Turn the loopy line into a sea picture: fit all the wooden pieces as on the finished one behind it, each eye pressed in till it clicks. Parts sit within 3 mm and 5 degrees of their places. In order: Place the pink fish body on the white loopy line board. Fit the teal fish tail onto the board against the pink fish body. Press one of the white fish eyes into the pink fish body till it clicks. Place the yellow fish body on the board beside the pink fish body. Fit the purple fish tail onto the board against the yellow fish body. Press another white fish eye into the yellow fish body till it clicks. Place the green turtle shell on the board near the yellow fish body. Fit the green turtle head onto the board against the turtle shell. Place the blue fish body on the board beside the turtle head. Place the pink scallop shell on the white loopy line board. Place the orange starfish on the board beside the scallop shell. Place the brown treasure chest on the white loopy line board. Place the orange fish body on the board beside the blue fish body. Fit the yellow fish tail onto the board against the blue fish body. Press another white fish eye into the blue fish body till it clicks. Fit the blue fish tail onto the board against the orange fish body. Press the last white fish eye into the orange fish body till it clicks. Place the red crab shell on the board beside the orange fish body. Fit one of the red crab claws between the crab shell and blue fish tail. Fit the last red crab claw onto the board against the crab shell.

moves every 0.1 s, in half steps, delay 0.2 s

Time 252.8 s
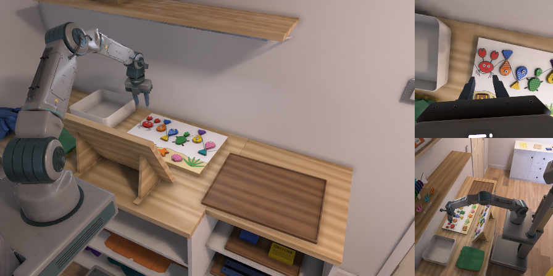C537 R433683554503599513598500479040e399583476

hold
hold
hold
hold
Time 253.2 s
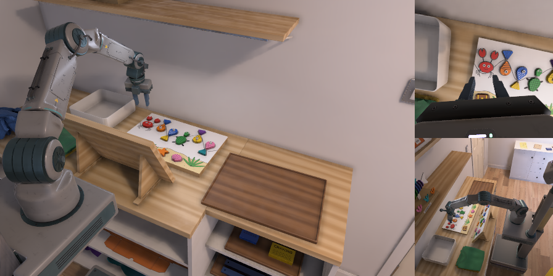C537 R433683554503599513598500479040e399583476

hold
hold
hold
hold
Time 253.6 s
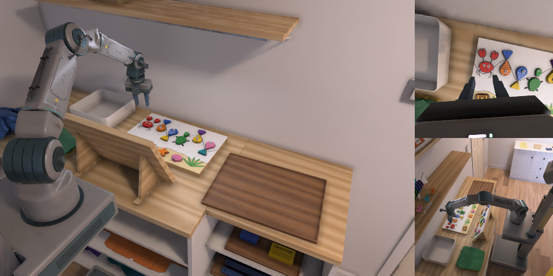C537 R433683554503599513598500479040e399583476

done
